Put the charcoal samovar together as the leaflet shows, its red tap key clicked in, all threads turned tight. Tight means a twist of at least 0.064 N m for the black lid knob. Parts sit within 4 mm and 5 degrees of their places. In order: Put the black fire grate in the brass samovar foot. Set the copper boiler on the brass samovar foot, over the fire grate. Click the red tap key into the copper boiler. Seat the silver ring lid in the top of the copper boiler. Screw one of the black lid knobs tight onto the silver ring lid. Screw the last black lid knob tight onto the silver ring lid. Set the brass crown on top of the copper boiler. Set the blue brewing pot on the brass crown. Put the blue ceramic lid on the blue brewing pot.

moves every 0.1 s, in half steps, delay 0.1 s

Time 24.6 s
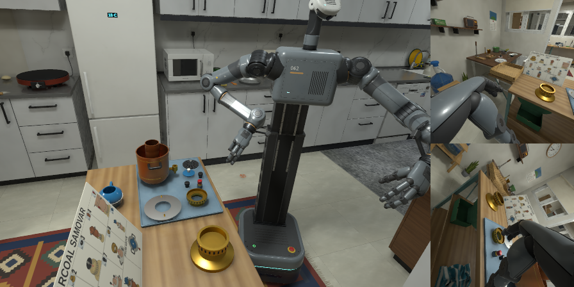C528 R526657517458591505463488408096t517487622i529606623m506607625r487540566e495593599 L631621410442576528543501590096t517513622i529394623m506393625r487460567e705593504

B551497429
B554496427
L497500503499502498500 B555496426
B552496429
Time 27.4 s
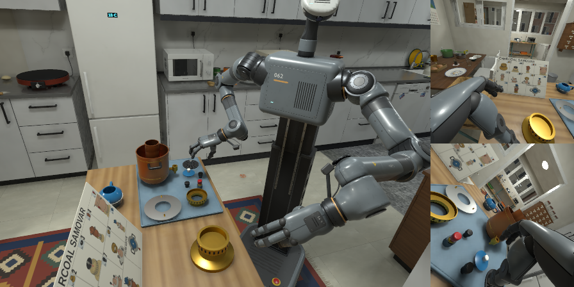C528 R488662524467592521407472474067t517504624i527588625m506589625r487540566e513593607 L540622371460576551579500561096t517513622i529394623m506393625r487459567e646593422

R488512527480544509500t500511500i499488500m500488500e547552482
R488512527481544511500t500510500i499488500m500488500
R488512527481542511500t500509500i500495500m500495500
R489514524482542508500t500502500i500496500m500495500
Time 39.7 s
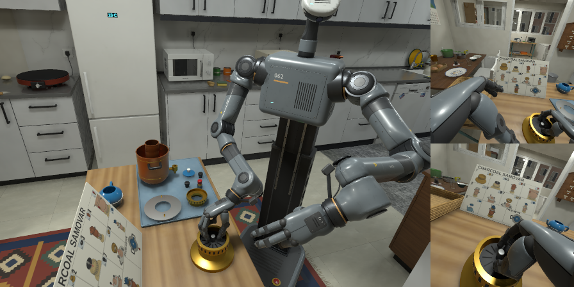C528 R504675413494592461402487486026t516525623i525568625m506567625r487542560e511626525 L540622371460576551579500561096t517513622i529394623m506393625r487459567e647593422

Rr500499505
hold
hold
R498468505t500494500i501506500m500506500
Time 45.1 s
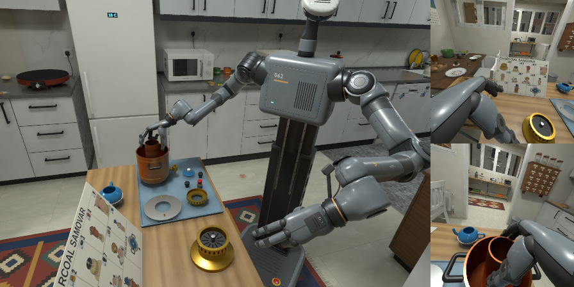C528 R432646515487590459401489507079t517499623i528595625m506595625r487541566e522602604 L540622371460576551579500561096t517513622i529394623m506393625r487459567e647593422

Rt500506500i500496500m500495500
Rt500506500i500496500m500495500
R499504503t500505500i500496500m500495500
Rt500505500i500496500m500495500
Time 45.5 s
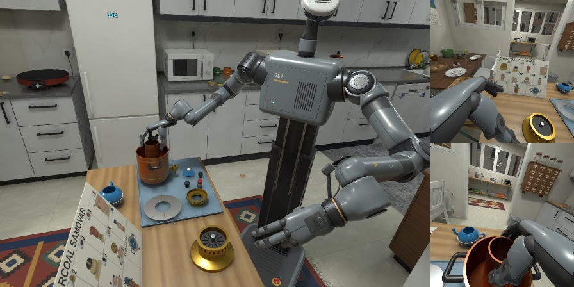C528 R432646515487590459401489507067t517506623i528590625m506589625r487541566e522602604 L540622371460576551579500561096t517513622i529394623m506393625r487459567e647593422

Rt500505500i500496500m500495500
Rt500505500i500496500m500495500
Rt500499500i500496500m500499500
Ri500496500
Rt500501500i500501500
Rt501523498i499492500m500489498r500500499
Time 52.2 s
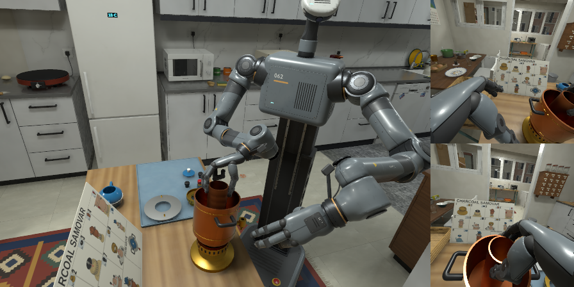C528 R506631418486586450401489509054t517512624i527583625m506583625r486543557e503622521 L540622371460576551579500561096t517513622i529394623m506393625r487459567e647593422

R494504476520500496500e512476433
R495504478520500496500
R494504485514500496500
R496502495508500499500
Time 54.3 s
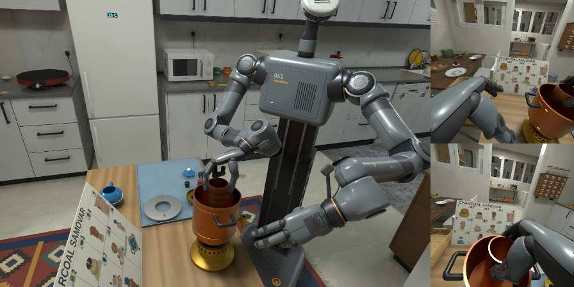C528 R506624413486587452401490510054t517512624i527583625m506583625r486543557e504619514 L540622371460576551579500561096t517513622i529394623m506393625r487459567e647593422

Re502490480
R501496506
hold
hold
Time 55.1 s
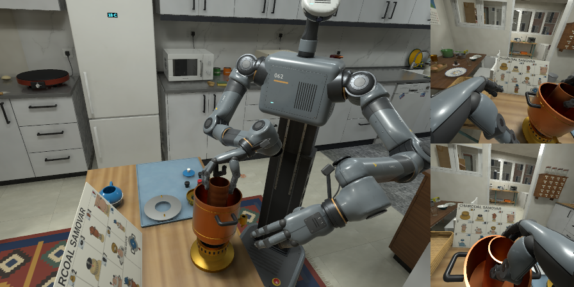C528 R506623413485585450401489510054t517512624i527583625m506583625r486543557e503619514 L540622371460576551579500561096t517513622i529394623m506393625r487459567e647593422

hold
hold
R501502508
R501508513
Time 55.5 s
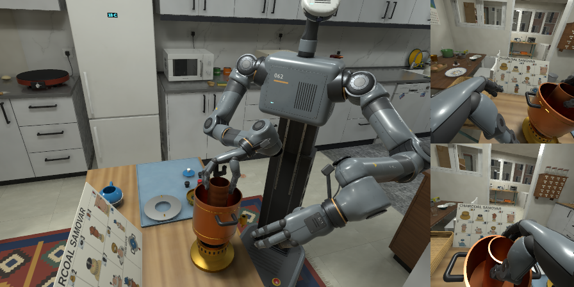C528 R506623413485585450401489510054t517512624i527583625m506583625r486543557e503619514 L540622371460576551579500561096t517513622i529394623m506393625r487459567e647593422

R500512515
R501514517
R502514514
R501512513
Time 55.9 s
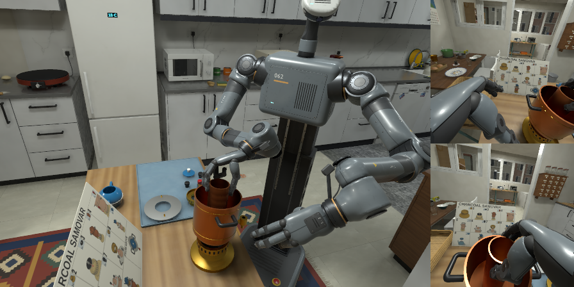C528 R507626415485585450401489510054t517512624i527583625m506583625r486543557e503620517 L540622371460576551579500561096t517513622i529394623m506393625r487459567e647593422

R500508511
R500504511
R501500513
R502498514
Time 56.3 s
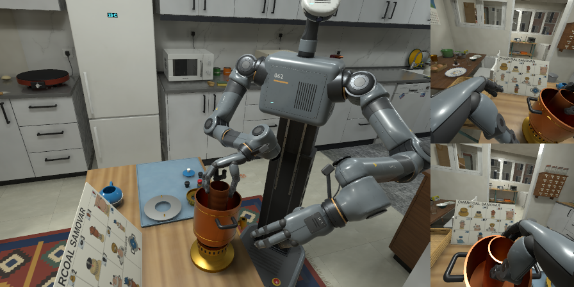C528 R507629416485585450401489510054t517512624i527583625m506583625r486543557e503621519 L540622371460576551579500561096t517513622i529394623m506393625r487459567e647593422

R500500515
R498504512
R497508503504500498500
R496508495507500497500
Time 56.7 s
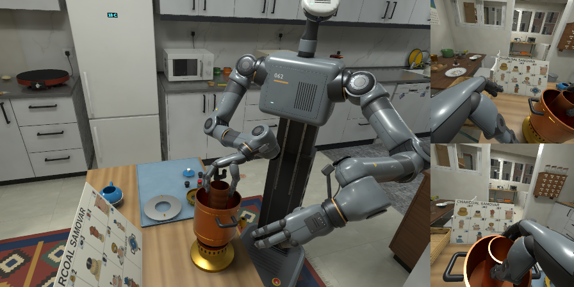C528 R507630418485585450401489510054t517512624i527583625m506583625r486543557e503621520 L540622371460576551579500561096t517513622i529394623m506393625r487459567e647593422

R494506485511498495500
R491504480516498493500e508480444
R490504482516500493500e508478444
R492506486513500494500
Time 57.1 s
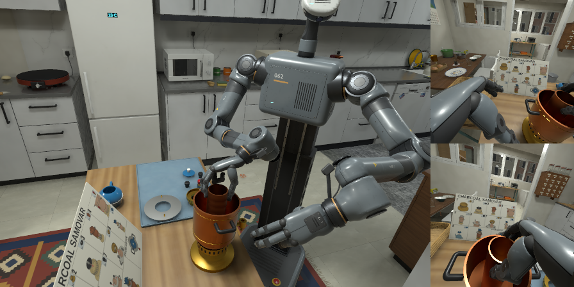C528 R506632414488590457401491509054t517512624i527583625m506583625r486543557e504620515 L540622371460576551579500561096t517513622i529394623m506393625r487459567e647593422

hold
R500502504502498499500
hold
R500502504
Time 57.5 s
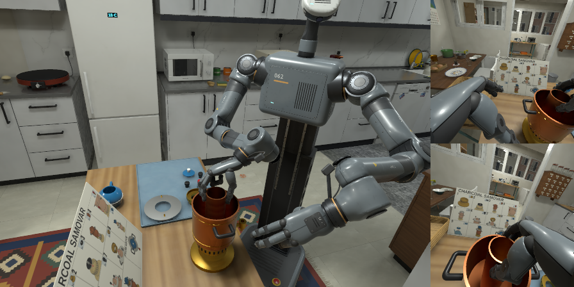C528 R505633412490592462401493508054t517512624i527583625m506583625r486543557e504618512 L540622371460576551579500561096t517513622i529394623m506393625r487459567e647593422

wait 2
Rt503531493i499485498m500485497
Rt500499500i500499500m500499500
Ri500501500m500501500
Rt500499500i500501500m500501500
Rt500499500i500502500m500502500
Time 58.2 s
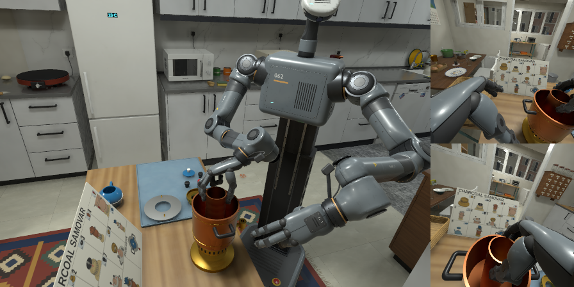C528 R505633412490592462401493507058t517509624i527584625m506584625r486543557e504618512 L540622371460576551579500561096t517513622i529394623m506393625r487459567e647593422

Rt500499500i500502500m500502500
Rt500492499i501508500m500508500r500498504
Rt500489499i501513500m500514500r500498506
Rt500490500i501512500m500512500r500498507
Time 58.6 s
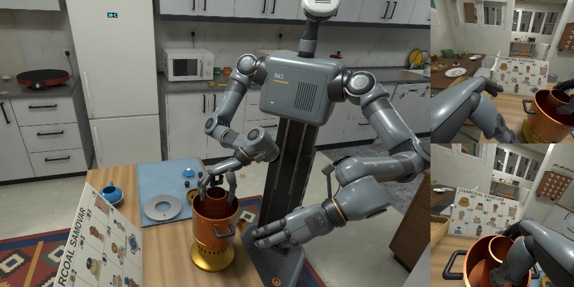C528 R505633412491592463401493507064t517507624i527588625m506588625r486543557e504618512 L540622371460576551579500561096t517513622i529394623m506393625r487459567e647593422

Rt500496501i500505500m500505500r500499505
Ri500499500m500499500r500499504
Ri500496500m500496500
Rt500501500i500496500m500496500
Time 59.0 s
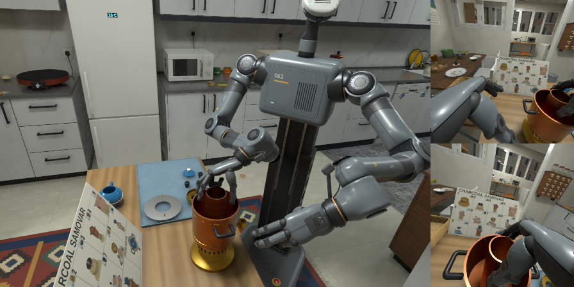C528 R505633412491592462401493507084t517498624i528598625m506598625r487540565e504618512 L540622371460576551579500561096t517513622i529394623m506393625r487459567e647593422

Rr500500501
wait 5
R497502503
hold
hold
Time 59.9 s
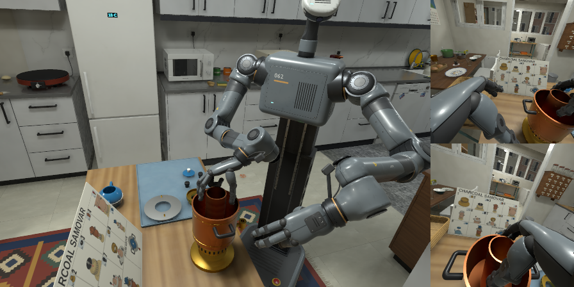C528 R505633412491592462401493507079t517499624i528594625m506595625r487540567e504618512 L540622371460576551579500561096t517513622i529394623m506393625r487459567e647593422

hold
R499470503t500504500i500495500m500495500 L479498527494498496500t500495501i500504501m500505500
R494442507t500510500i499490500m500489500 L458496549487498490500
R469438520504492505500t500510500i499489500m500488500 L448494562477496482500t500494502i500504501m500505500
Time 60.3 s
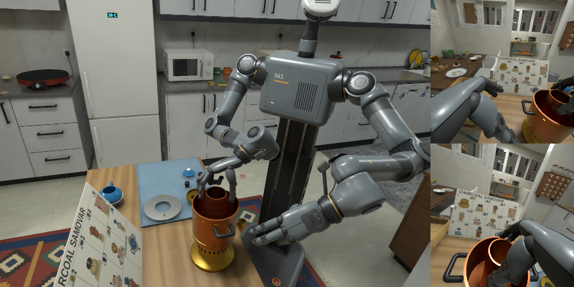C528 R505628412491592462401493507074t517501624i528592625m506592625r487540567e504618511 L537621374461578549579500562096t517511622i529396624m506396625r487459567e647593422

R441452539510482509500t500510500i499489500m500488500e455476507 L447490564467494475500t500494501i499506500m500505500
R432486565514472511500t500497500i499489500m500488500e441484545 L447490564462492473500m500505500
R441520585517466514500t500502500i500498500m500498500e444494577 L449490559462492473500i500503500
R452540595519462518500t501522497i499491498m500490497r500500498e449494594 L450492557461492471500t500497500i500501500m500503500r500500499
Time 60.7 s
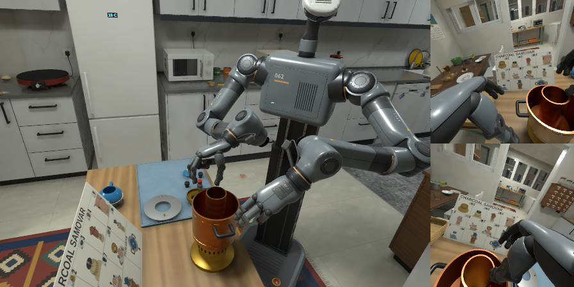C528 R494622421489594468401486491052t517508624i526578625m506577625r487540567e495615517 L527620385475593527576502565085t517504624i528403625m506402625r487459567e643591420

R465544594519460518500t500504500i500496500m500497500r500501500e455486596 L456494554459492472500t499500500i500499500m500501500
R475548587519460518500t499503500m500497500r500500501e460476594 L459496551460492474500t499500500
R480550583519462518500t499501500m500500501r500500501 L458498549462492473500t500501500
R480550579519462518500t501524495i499490498m500491497r500500498 L454500550464492472500r500500501
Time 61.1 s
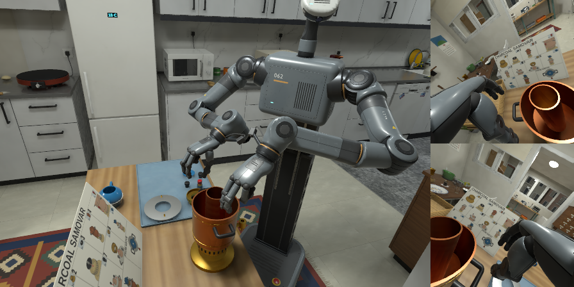C528 R487630441484596478412476460040t517516624i526573625m506573624r487540567e484612544 L518618396494600497572506569084t516504624i528403625m506403625r487459566e630590418

R482552578519462518500t500501500i500500499m500501500r500500499 L451504554464492472500
R485552581519462518500t500497501i500502500r500500501 L450508557464494472500
R488552582518462516500m500505502 L452510556467494475500
R489552581518460516500r500500501e486436552 L460512548478496484500
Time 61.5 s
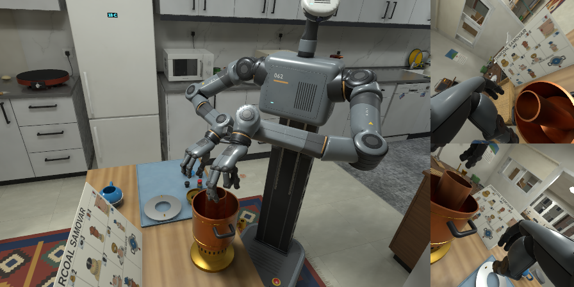C528 R484641457476596486431472433033t517522624i526572624m506573624r487540566e478600566 L509619405516594471570510571085t517504624i528403625m506403625r487459567e609587419

R493554579519460518500t500499500e487436541 L471512534489498494500
R496556580519462518500e491440534 L486510519
R498558580519462518500
R502562584519460518500
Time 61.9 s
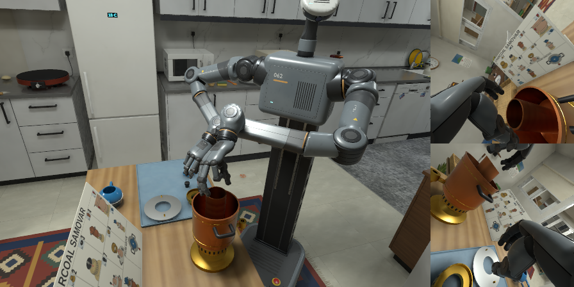C528 R483652474466594491458476413036t517521624i526573625m506573625r487540567e476583580 L504621411521591464569512571085t517504624i528403625m506403625r487459567e598587423

R505564587519462518500
R508564588516464517500
R512564587515466515500
R518558575512472512500
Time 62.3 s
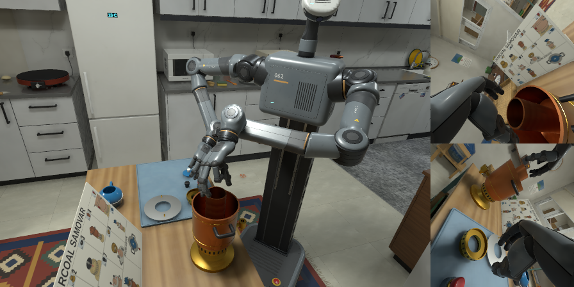C528 R484665492456589492487485402036t517521624i526573625m506573625r487540567e477572586 L505621411521591464569512571085t517504624i528403625m506403625r487459567e598587423

R522548560510478509500
R521536543506488504500
R516524528503496501500
R509514516
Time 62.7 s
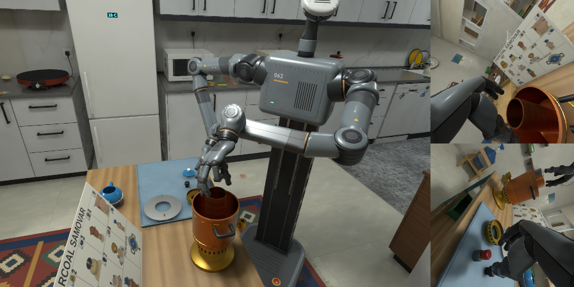C528 R489674503452587491501491400036t517521624i526573625m506573625r487540567e479572589 L505621411520591464569512571085t517504624i528403625m506403625r487459567e598587423

hold
hold
hold
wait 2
L496502506
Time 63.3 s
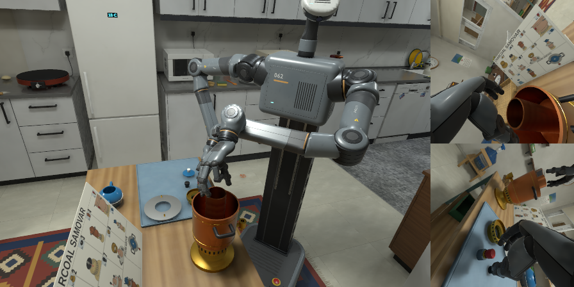C528 R490675504452588492501491400036t517521624i526573625m506573625r487540567e480573589 L505621411520591464569512571085t517504624i528403625m506403625r487459567e598587423

hold
L498502505
hold
hold
R497510499499498503500 L497512508500500496500
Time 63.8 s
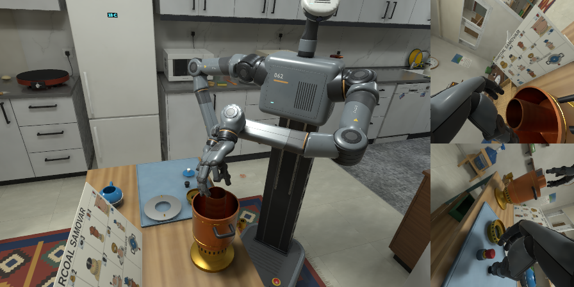C528 R490675504452588492501491400036t517521624i526573625m506573625r487540567e480573589 L504621411520591464569512571085t517504624i528403625m506403625r487459567e598587423

R496520495e500530489 L494524511
R496530495 L494536511500500496500
R495536498501502502500 L495544509e510506498
R498532501 L498540505
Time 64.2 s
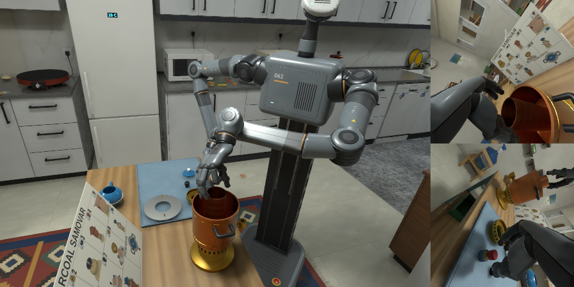C528 R489677502451587491502491400036t517521624i526573625m506573625r487540567e480577588 L504624412522591464570511571085t517504624i528403625m506403625r487459567e596588425

R499522503 L500530504
R500512504
L499506503
hold
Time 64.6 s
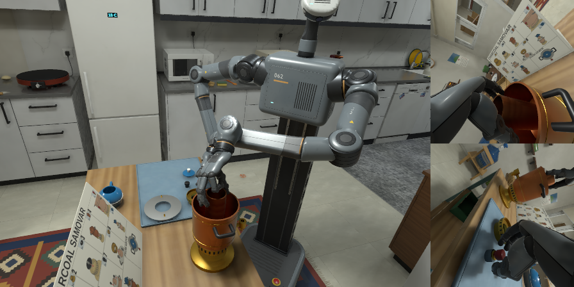C528 R489683502451587492502492400036t517521624i526573625m506573625r487540567e481582588 L504632413523591465570510571085t517504624i528403625m506403625r487459567e597590425

R497504503t500504500i500497500m500497500 Lt500498500i500503500m500503500
Rt500506500i500495500m500494500 Lt500492500i499509500m500509500
Lt500489500i499512500m500512500
Rt500505500i500495500m500494500 Lt500489500i499512500m500511500
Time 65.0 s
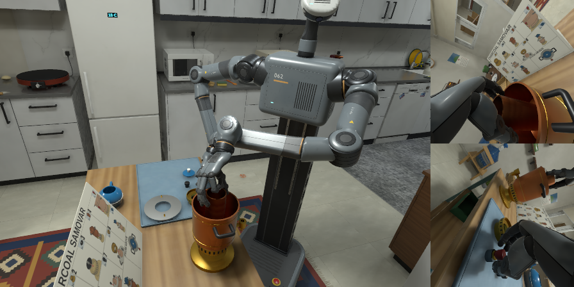C528 R489683502451587492502492400028t517525624i526570625m506569625r487540567e481582588 L504632413523591465570510571074t517499624i528408625m506409625r487459567e597590425

Rt500505500i500495500m500494500 Lt500492500i500505500m500505500
Ri500495500m500494500 Lt500497500i500503500m500503500
Rt500505500i500495500m500494500 Lt500492500i500504500m500505499r500500499
Rt500499500i500495500m500494500 Lt502470496i499515499m500515497r500500497
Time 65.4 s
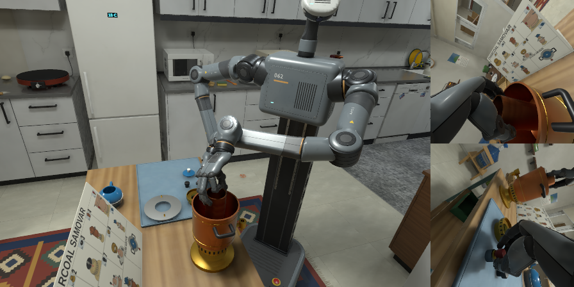C528 R489683502451587492502492400018t517529624i525564625m506562625r487540567e481582588 L504632413523591465570510571060t517492624i527416625m506416625r487459567e597590425

Rt500502500i500499500m500499500 Lt504452487i498524496m500524494
Rt502522493i499491497m500491495r500500498 Lr500500497
Rt506542480i499482492m500483490r500500497 Lt504457489r500500497
Rt509551467i498474487m500476484r500500497 Lt504465492i499518497m500518496r500500497
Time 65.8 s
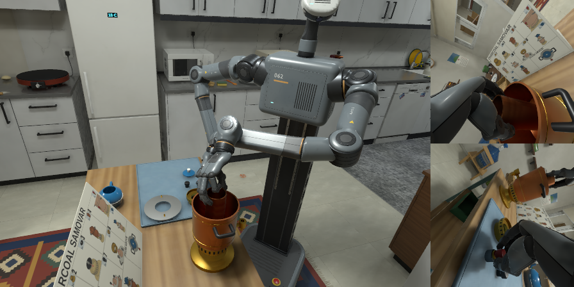C528 R489683502451587492502492400013t516531624i525562625m506560625r487540566e481582588 L504632413523591465570510571055t516490624i527418625m506418624r487459564e597590425

Rt509549469m500476486r500500497 Lt503473495i499514498m500515497r500500497
Rt509548469i498472487m500475485r500500497 Lt502481498i499510499m500511498r500500497
Rr500500497 Lt502487499i499507499m500508499
Rr500500497 Lt502490500i500505500m500506500r500499497
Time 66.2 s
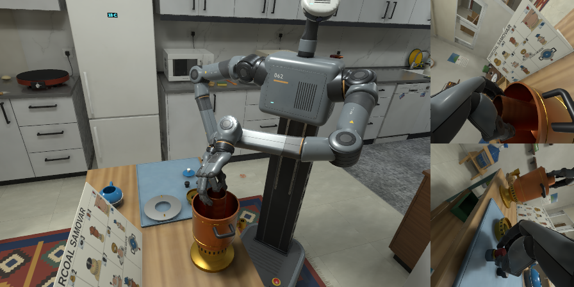C528 R489683502451587492502492400011t516533623i525562624m506559624r487540562e481582588 L504632413523591465570510571057t516491624i527418625m506418624r487459560e597590425

Lt501492500i500504500m500505500
Rr500501497 Lt501495500i500503500m500504500
R498502501e519520514 Lt501491500i500504500m500505499r500499500
Re545532537 Lt502487499i499507499m500507498
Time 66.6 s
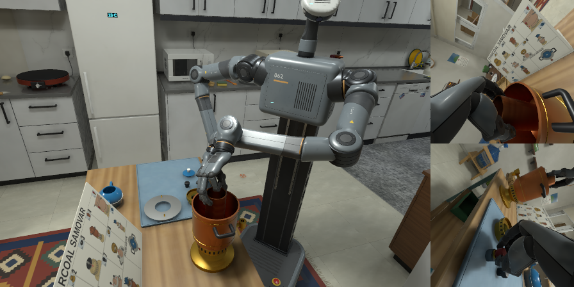C528 R489683502451587492502492400011t516533623i525562625m506560624r487541559e481582588 L504632413523591465570510571058t517492624i527418625m506417625r487458557e597590425

Rr500501498e562540547 Lt502480498i499509499m500510498
Re572544545 Lt502476497i499511499m500512498r500500499
R499504503e582548543 Lt502479498i499510499m500511498
Re588550538 Lt502482498i499509499m500510498r500499499
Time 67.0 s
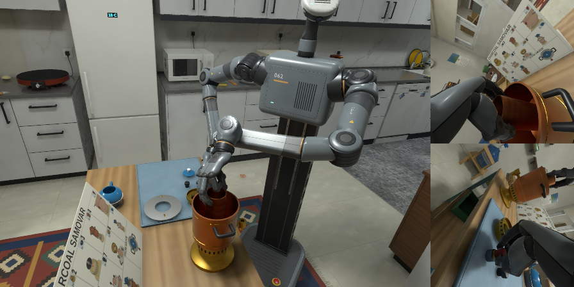C528 R489683502451587492502492400011t515533623i525562625m506560624r487542557e493587598 L504632413523591465570510571057t517491624i527418625m506418625r487458557e597590425

Re593550529 Lt501485499i499507500m500508499
Re593548518 Lt501487500m500507499
R501504502e586544508 Lt501489500i500506500
R500504500499500498500e578540499 Lm500506499
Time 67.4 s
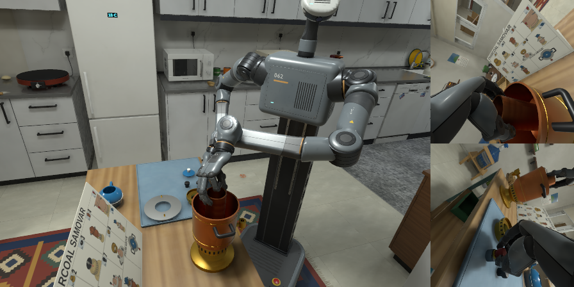C528 R489683502451587492502492400011t515533623i525562625m506560624r487542556e514596606 L504632413523591465570510571057t517491624i527418625m506418625r486457557e597590425

R500504500e567536493 Lt502485499i499507500m500508499
Re561530489 Lt502479498i499510499m500511498
R502504499e553528486 Lt502477497i499511498m500512497
Re549526483 L499502503t502478498i499511499
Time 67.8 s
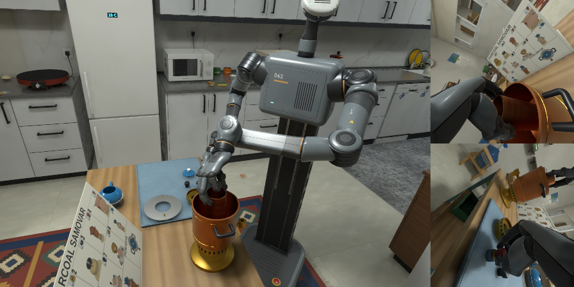C528 R488683502451587492502491400011t515534623i525562625m506560624r487542556e532602606 L504632413523591465570510571057t517491624i527418625m506418625r486457557e596590425

Re546524480 Lt502481498i499509499m500510498
R502504499t511548470r500501500e547524477 Lt502484499i499508500m500509499
Re548524475 Lt501486499i500507500m500508499
Re547522473 Lt501487499m500507498
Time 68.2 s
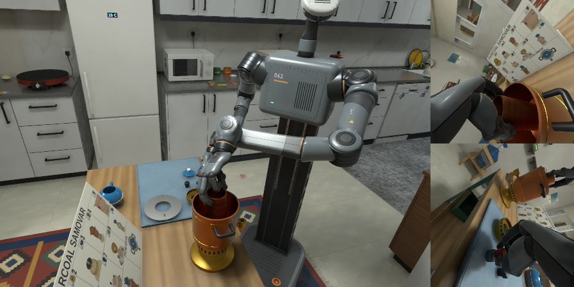C528 R488683502451587492502491400011t515533623i525562624m506559624r486543556e544606604 L504632413523591465570510571057t517491624i527418625m506418625r486457557e597590425

Re535518476 Li500507499m500507498
hold
Lt501486499m500508499
hold
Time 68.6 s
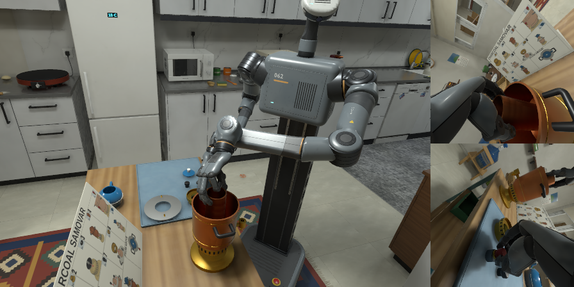C528 R488683503450586492501491400011t515533623i525562625m506559624r486543556e551608601 L504632413523591465570510571057t517491624i527418625m506417624r486457557e597590425

hold
R504472498 L498500501508500499500t501490500i500505500m500505499
R508440494 L497500499521498498500t500497500i500501500m500502500
R526424474500494500500 L499500498528496499500t500501500i500499500m500499500
R544426450500488500500 L499500498530496498500t500501500i500498500m500498500
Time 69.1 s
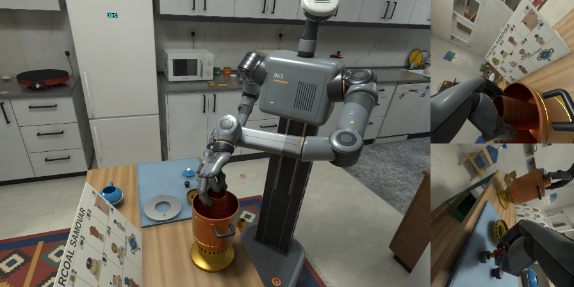C528 R489676502451586491502491400011t516533623i525563625m506559624r486543556e550605603 L504632413524593471569504572058t517492624i527418625m506418625r486457557e597590425

R553436431500484500500 L498500496530496498500t500502500i500498500m500497500
R556450419500482500500t511547470i498471486 L499500498525496498500t500494500i500503500m500503500r500503510
R556460412499482498500 L498502501514498498500t501479498i499511499m500510498r500503508
R554466409499480498500 Lt502463493i499519498m500518496r500501504
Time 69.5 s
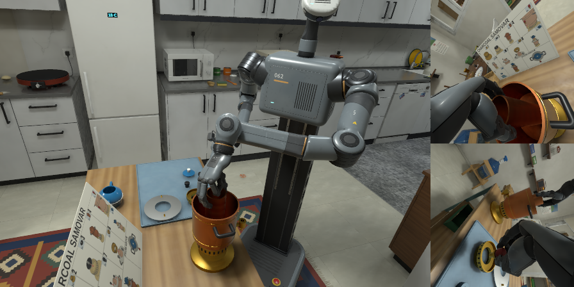C528 R500662487452586487512492401011t516533623i525563625m506559624r486543556e546608602 L504632412526596492567488573061t517493624i527416625m506416625r487458558e597590425

R554470409499480498500 Lt503456489i498522497m500520495r500500497
R553474407497480499500 L499500503t503463492i499519498m500516496r500500497
R552478403497480499500e469570389 Lt502471495i499514498m500513497r500500497
R551480401500480500500m500478486e473564379 Lt502479497i499511499m500509498r500500497
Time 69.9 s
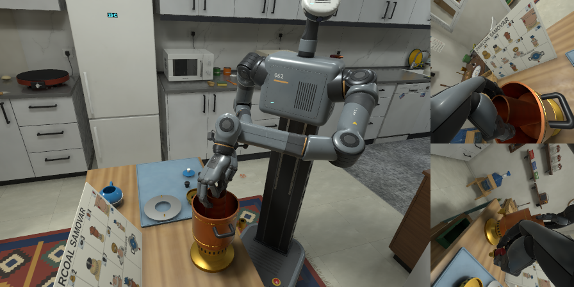C528 R512655466454587480526491404010t519533623i525563625m506558624r486543556e537620588 L504632413526596494567486573056t516490624i527417625m506418624r487459561e597590425

R548480400500480500500e474556370 Lt502486499i499508500m500506499
R546482399499482498500 Lt502489500i500505500m500504500r500499497
R541488399499486498500e466532367 Lt501492500i500504500m500503500
R536490403499490498500e456518369 Lt501494500i500503500m500502500
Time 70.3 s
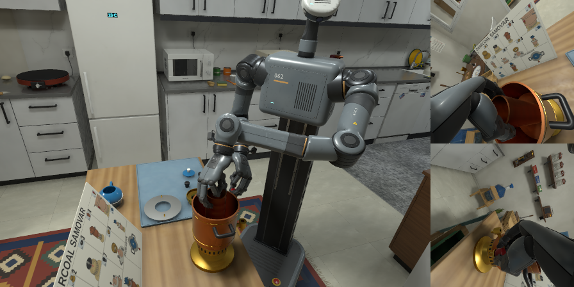C528 R523651444458587474539492408010t519533623i525563625m506558624r486543556e532631566 L504632412526596494567486573058t517492624i527417625m506418624r487459558e597590425

R526494414e452506379 Lt501492500i500504500r500499500
R520498426497498499500e464498393 Lt501487499i499507500m500505499
R513500444e471492412 Lt502479498i499510499m500509498
R506500465e473490433 Lt502474497i499512499m500511498
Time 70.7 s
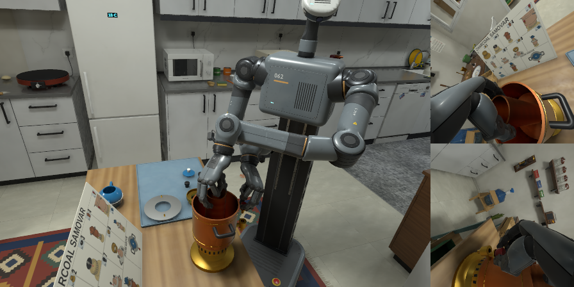C528 R529650424459587472543492410010t519533623i525563625m506558624r486543556e522632545 L504632412526596494567486573058t517492624i527417625m506418625r487458557e597590425

R500502485e482492453 L500502504500500500500t502475497i499513499
Re495496469 Lt501478497i499511499m500510498
Rt507548470i498470485m500478487 Lt501481498i499510499m500508499r500500499
Lt501483499i499509500m500507499
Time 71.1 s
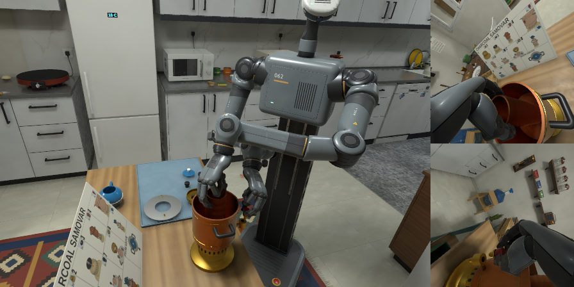C528 R530650419460587472543491410010t519533623i525563625m506558624r486543556e518631539 L504632412526596494567487573057t517491624i527417625m506418624r486458557e597590425

Lt501485499i499508500
Lt501487499m500506499
L497502503t501486499
R495504504501500497500 Lt501485499m500507499
R492510508504500494500
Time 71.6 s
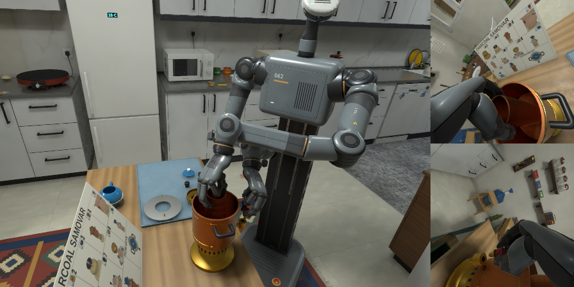C528 R530650419460587471544491410011t518533623i525563625m506558624r486543556e518631539 L504632412526596494567487573058t517492624i527417625m506418625r486458556e597590425

R487516510507500491500
R487520510507500491500
R490522507
R495524504501500497500
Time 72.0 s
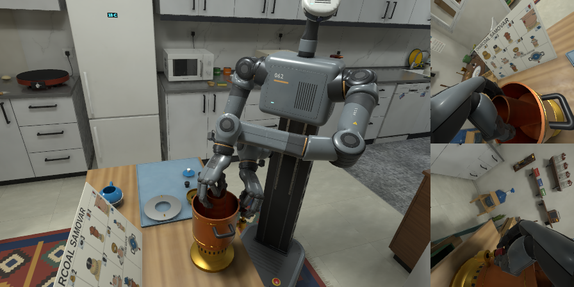C528 R529653420465590475543492410011t518533623i525563625m506558624r486543556e517631540 L504632412526596494567487573057t516492624i527417625m506418625r486458556e597590425

R498524505
R500526504
R497526503
R498528505 L499502503
